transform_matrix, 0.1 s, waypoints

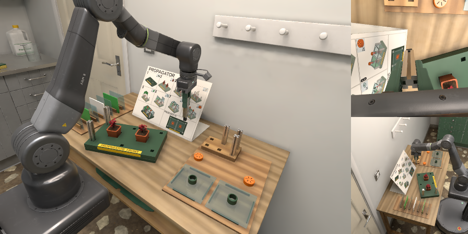R 604 -132 202, 0 -1 -100, -98 -19 0, 20. Base. Camera -89 -568 600, 71 50 -50, 60 -80 4
matrix: 0.193 -0.981 0.005 0.604 -0.981 -0.193 -0.005 -0.132 0.006 -0.004 -1.000 0.202; gripper: 0.020
base: 0.000 0.000 0.000

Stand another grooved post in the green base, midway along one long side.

matrix: 0.312 -0.950 0.002 0.538 -0.950 -0.312 0.001 -0.007 0.000 -0.002 -1.000 0.184; gripper: 0.000
